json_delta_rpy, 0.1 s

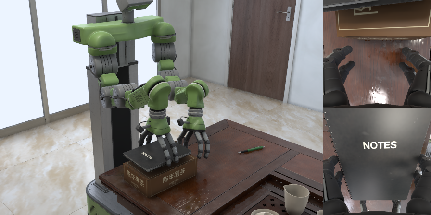R 627 -351 110, 0 0 -100, -100 8 0, 126, tips 18 -83 141, 18 83 140, -18 83 140, -18 -83 141. L 642 -175 50, 23 -32 -92, -96 6 -26, 100, tips 18 58 147, 18 -58 147, -18 -58 147, -18 58 147. Camera 1508 -1163 769, -68 64 -37, 69 73 0

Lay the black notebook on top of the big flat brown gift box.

{"right": {"position": {"x": 0.2, "y": 4.8, "z": -4.2}}, "left": {"position": {"x": 4.0, "y": 9.2, "z": 3.9}, "rotation": {"roll": 1.6, "pitch": 0.0, "yaw": -1.1}}}
